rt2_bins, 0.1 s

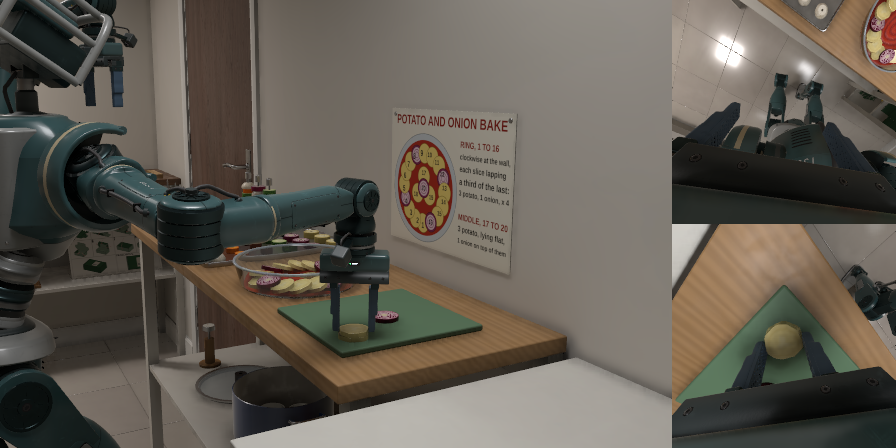R 311 -548 36, -1 1 -100, -66 75 1, 47. L 252 142 389, 0 0 -100, 0 -100 0, 110. Base. Camera -504 -1318 420, 70 69 -19, 70 -71 0

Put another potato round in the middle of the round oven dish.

0 131 133 134 128 128 130 150 128 128 128 128 128 128 0 128 128 128
